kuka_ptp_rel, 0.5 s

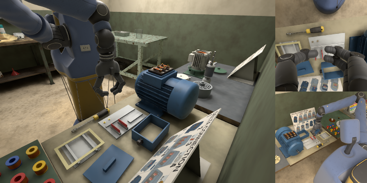R joints 129 33 -121 124 -65 22 91, 623 -138 172, 0 1 -100, 7 100 1, 16, tips 0 -20 159, 15 19 160, -15 18 160. Torso joints 505. Camera 1155 -418 534, -65 57 -51, 65 76 2

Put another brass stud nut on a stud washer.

PTP_REL {A1 -7.03, A2 3.37, A3 -4.96, A4 1.56, A5 2.53, A6 -10.74, A7 -7.12}
